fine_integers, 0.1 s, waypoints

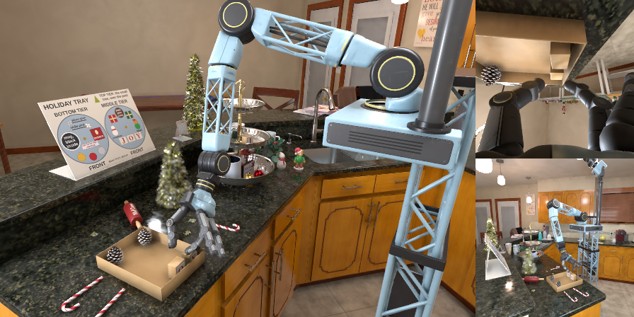R 499 450 91, -6 67 -74, -100 -9 0, 37, tips 0 -31 175, 30 124 157, 0 29 178, -30 124 157. Base. Camera -94 1044 681, 52 -78 -35, -83 -56 1
49935,44955,9055,-18780,17207,7309,3682,0,-3127,17547,3034,12424,15711,0,2885,17762,-3034,12443,15729,0,0,0

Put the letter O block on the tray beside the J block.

49823,45121,8655,-18779,17208,7299,3693,0,-3134,17540,3034,12319,15815,0,2896,17751,-3034,12454,15724,14,-1,3
